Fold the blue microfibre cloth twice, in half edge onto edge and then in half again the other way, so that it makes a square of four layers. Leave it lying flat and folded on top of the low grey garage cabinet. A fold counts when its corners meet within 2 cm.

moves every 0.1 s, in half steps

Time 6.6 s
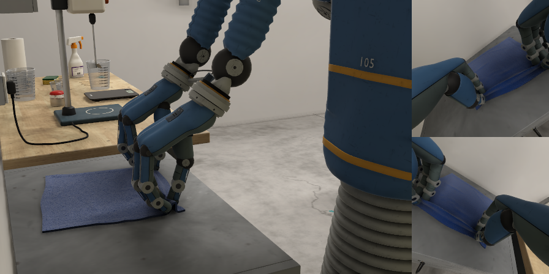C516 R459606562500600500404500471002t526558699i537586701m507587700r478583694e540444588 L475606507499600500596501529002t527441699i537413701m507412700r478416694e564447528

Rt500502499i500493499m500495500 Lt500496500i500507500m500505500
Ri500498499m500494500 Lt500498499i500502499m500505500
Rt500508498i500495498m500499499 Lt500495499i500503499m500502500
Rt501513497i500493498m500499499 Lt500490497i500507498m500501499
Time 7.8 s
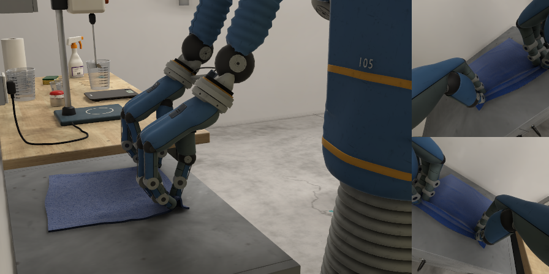C516 R461603563500600500404500471000t526559699i537584701m507583699r478581694e542442589 L478603507499600500596501529000t527439699i538414701m507417699r478419694e566445529

R538418510 L538420510
R540412510 L539414512
R532422509 L532424509
R522440507 L522440507
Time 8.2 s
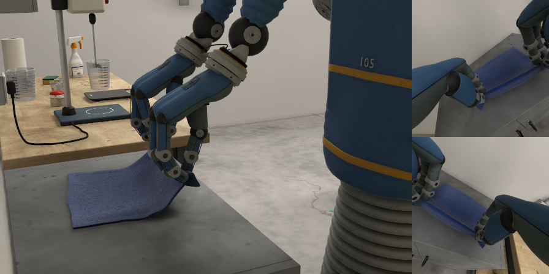C516 R467590565499600500404499472000t526559699i537584701m507583699r478581694e552430592 L483590509498600500596502529000t527439699i538414701m507417699r478419694e575433531

R512466503 L512466503
hold
hold
hold
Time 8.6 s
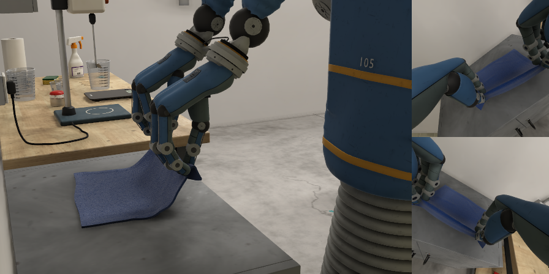C516 R468587565500600500404500471000t526559699i537584701m507583699r478581694e554427594 L485587509500600500596500529000t527439699i538414701m507417699r478419694e577430531

hold
hold
L504496502
R504496500 L504496502
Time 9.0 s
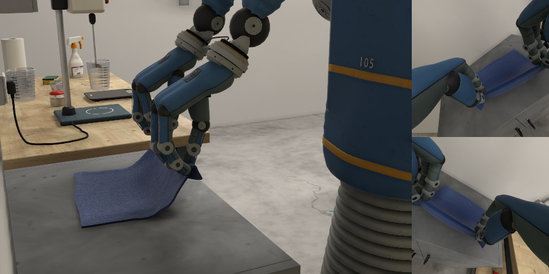C516 R468586565500600500404500471000t526559699i537584701m507583699r478581694e554427594 L485587509500600500596500529000t527439699i538414701m507417699r478419694e578430531

R504496500
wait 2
R488498497 L488498497
R470498491 L472498491
R445500484 L447500484
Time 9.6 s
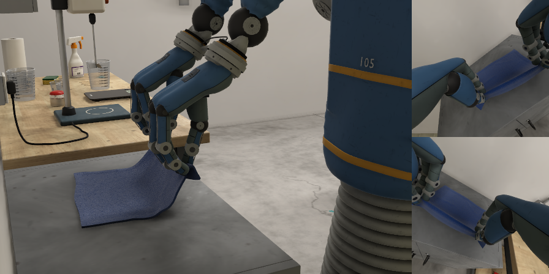C516 R466586565500600500404500471000t526559699i537584701m507583699r478581694e553428594 L483587509500600500596500529000t527439699i538414701m507417699r478419694e577431530

R427502479 L431502479
R419506475500498500500 L421504475
R415508474 L419508475
R417512476 L419512475498498502500
